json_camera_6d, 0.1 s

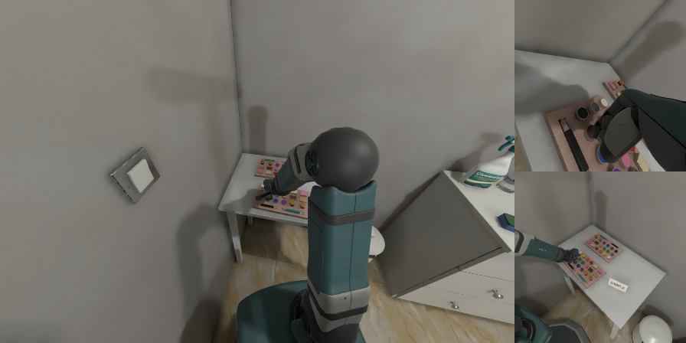R 52 122 833, -1 72 70, -18 -69 70, 0, tips 21 43 80, 18 44 123, 7 43 75. Base. Camera 687, 0 -73 -68
{"arm": {"position": [0.052, 0.122, 0.833], "rotation": [-0.984, 0.121, -0.132, -0.179, -0.687, 0.704], "gripper": 0.000, "thumb": [0.021, 0.043, 0.080], "index": [0.018, 0.044, 0.123], "middle": [0.007, 0.043, 0.075]}, "base": [0.000, 0.000, 0.000]}

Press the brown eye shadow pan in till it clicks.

{"arm": {"position": [0.050, 0.119, 0.824], "rotation": [-0.983, 0.128, -0.133, -0.185, -0.669, 0.720], "gripper": 0.000, "thumb": [0.021, 0.044, 0.081], "index": [0.016, 0.052, 0.126], "middle": [0.007, 0.043, 0.075]}, "base": [0.000, 0.000, 0.001]}
